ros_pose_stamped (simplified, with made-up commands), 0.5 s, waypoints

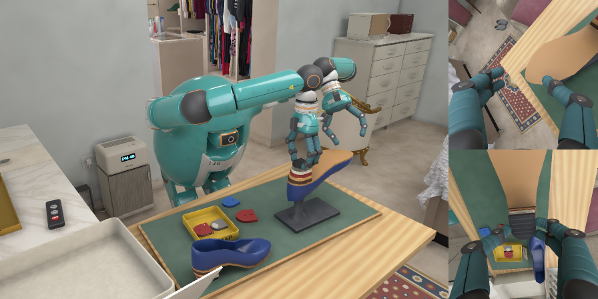R 547 -2 224, 1 -1 -100, 100 -4 1, 38, tips 0 -28 146, 12 27 146, -12 26 146. L 547 198 254, 62 -5 -78, -58 -70 -41, 63, tips 0 41 146, 12 -40 146, -12 -40 146. Base. Camera 1179 -671 665, -76 49 -41, 54 84 0
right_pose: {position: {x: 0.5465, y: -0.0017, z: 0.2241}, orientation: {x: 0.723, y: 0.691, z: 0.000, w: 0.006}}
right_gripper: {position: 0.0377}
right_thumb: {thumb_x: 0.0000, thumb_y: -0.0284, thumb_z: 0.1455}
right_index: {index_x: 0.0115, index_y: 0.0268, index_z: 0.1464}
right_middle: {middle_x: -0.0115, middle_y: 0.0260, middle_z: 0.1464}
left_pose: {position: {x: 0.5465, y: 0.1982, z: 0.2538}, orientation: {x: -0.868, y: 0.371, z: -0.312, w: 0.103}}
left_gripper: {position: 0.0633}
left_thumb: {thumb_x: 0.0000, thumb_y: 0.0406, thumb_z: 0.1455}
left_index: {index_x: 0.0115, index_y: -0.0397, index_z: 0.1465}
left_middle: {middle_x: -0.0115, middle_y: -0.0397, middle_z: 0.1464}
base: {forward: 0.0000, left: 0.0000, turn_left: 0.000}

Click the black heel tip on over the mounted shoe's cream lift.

right_pose: {position: {x: 0.5468, y: -0.0022, z: 0.2179}, orientation: {x: 0.732, y: 0.682, z: 0.000, w: 0.006}}
right_gripper: {position: 0.0227}
right_thumb: {thumb_x: 0.0000, thumb_y: -0.0203, thumb_z: 0.1438}
right_index: {index_x: 0.0115, index_y: 0.0202, index_z: 0.1447}
right_middle: {middle_x: -0.0115, middle_y: 0.0216, middle_z: 0.1454}
left_pose: {position: {x: 0.5466, y: 0.1982, z: 0.2537}, orientation: {x: -0.868, y: 0.371, z: -0.312, w: 0.103}}
left_thumb: {thumb_x: 0.0000, thumb_y: 0.0409, thumb_z: 0.1455}
left_middle: {middle_x: -0.0115, middle_y: -0.0401, middle_z: 0.1464}
